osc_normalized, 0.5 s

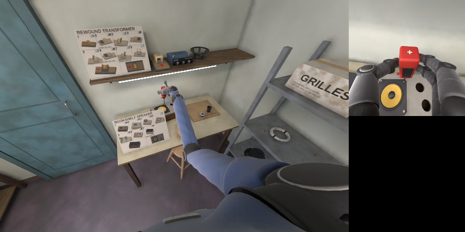R 1154 -288 1070, 85 7 -52, 9 -100 2, 35, tips 0 -27 175, 15 31 178, -15 30 178. Base. Head -20 44. Camera 133 -32 1753, 67 -24 -70, -34 -94 0

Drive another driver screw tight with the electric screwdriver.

[-0.006, 0.069, 0.154, 0.005, 0.004, 0.008, 0.73, 0.000, 0.000, 0.000, 0.000, 0.000, 0.000, 0.000, 0.000, 0.000, 0.000, 0.000, 0.000, 0.000, 0.000]
